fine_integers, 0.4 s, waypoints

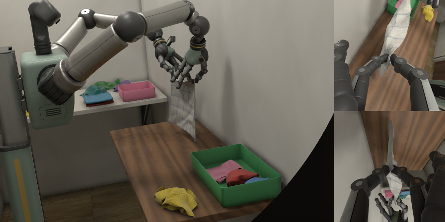R 608 -179 295, -1 38 -93, -100 -3 0, 0, tips 0 -8 146, 23 77 145, 0 7 148, -23 84 143. L 592 45 297, 8 -74 -67, -94 -28 20, 0, tips 0 8 146, 23 -78 145, 0 -7 149, -23 -87 141. Base. Camera -3 -1859 686, 27 92 -27, 95 -30 -9
60797,-17945,29523,-20404,19845,4002,0,0,-778,14606,2303,7744,14510,0,669,14796,-2303,8442,14287,59180,4531,29686,19999,-13503,6948,0,0,764,14556,2303,-7809,14515,0,-678,14867,-2303,-8747,14096,0,0,0

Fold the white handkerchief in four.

60790,-17932,29382,-20403,19842,4000,0,0,275,14138,2303,7815,14483,0,-961,14037,-2303,8965,13945,59204,4542,29502,19997,-13505,6951,0,0,-308,14071,2303,-7807,14521,0,1175,13984,-2303,-8734,14105,12,-27,-5
